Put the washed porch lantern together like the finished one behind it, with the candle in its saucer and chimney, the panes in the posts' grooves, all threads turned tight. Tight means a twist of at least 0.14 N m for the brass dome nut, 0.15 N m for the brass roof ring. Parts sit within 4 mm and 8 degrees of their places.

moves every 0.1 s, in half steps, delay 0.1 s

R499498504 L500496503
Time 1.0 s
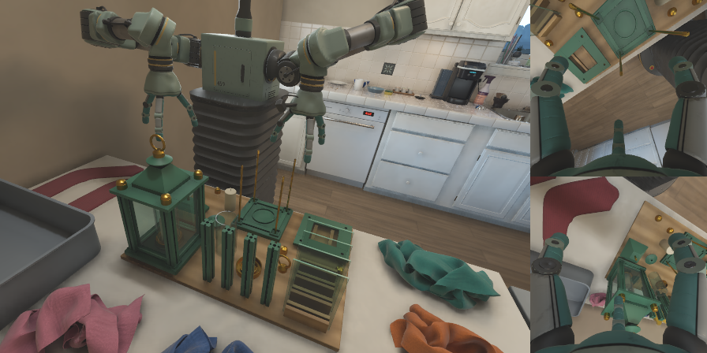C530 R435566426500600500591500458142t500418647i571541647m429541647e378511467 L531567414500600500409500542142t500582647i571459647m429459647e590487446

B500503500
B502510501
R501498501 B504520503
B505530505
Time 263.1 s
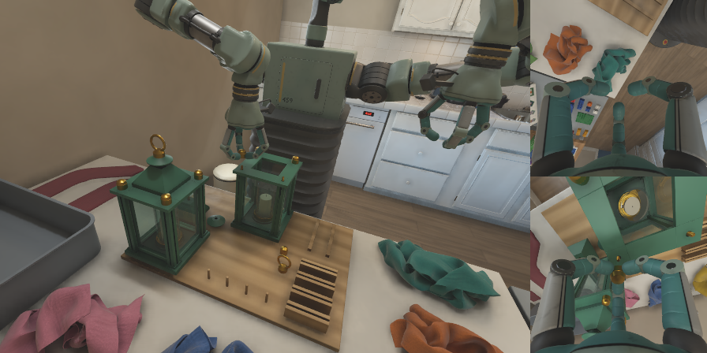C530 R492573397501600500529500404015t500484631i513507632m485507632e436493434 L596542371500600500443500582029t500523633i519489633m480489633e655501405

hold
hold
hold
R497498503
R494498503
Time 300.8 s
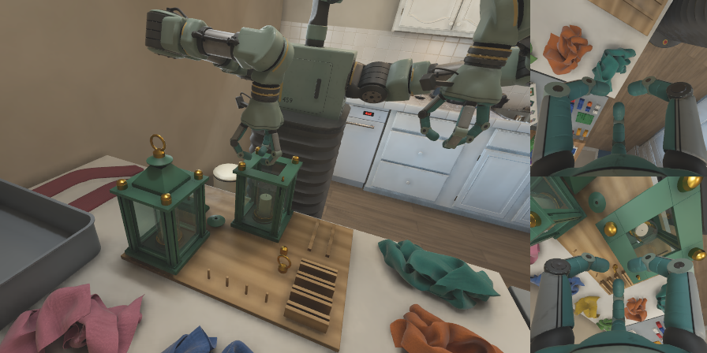C530 R503570389498600504597501524029t500477633i519511633m480511633e442508423 L596542371500600500443500582029t500523633i519489633m480489633e655501405

R543518471507396495500
R543518471505394494500
R543518471507394493500
R543518471507396493500
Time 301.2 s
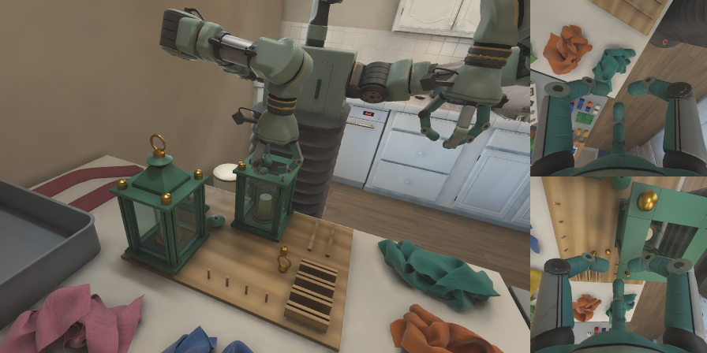C530 R511573383497600507562496578029t500477633i519511633m480511633e453508418 L596542371500600500443500582029t500523633i519489633m480489633e655501405

R541516473507396493500
R540518471505396491500
R537520474507396490500
R533528479507400490500
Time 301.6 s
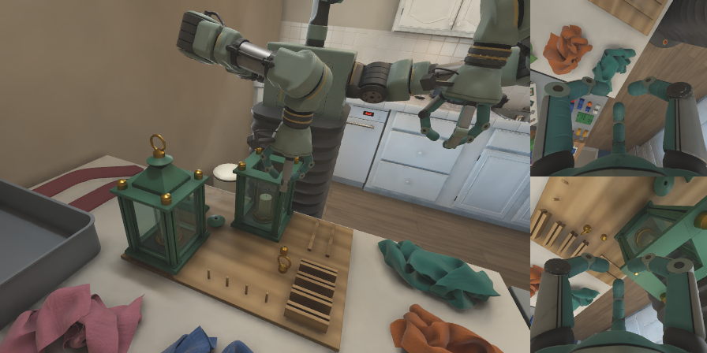C530 R519578376496599510493489599029t500477633i519511633m480511633e467508414 L596542371500600500443500582029t500523633i519489633m480489633e655501405

R526546483505426494500
R521566486501454496500
R512584492500480497500
R504592498
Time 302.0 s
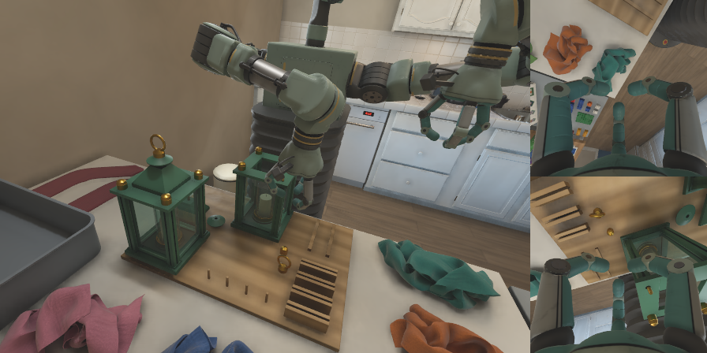C530 R524589373496599512459488590029t500477633i519511633m480511633e473515411 L596542371500600500443500582029t500523633i519489633m480489633e655501405

R500598503
R499598504
R499598504
R499596504
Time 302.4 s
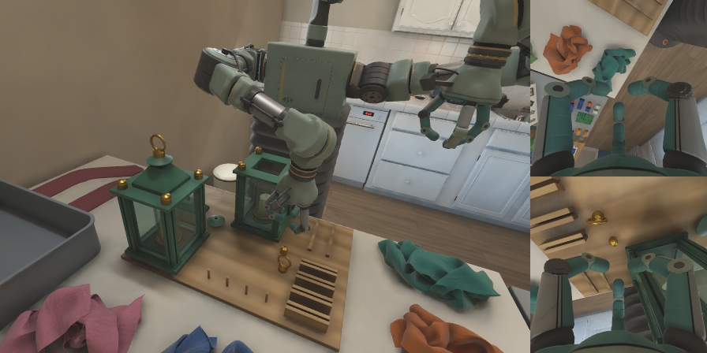C530 R524605373496599512458488590029t500477633i519511633m480511633e474525410 L596542371500600500443500582029t500523633i519489633m480489633e655501405

R500586506500500500500
R499568504
R497536503
R497514503
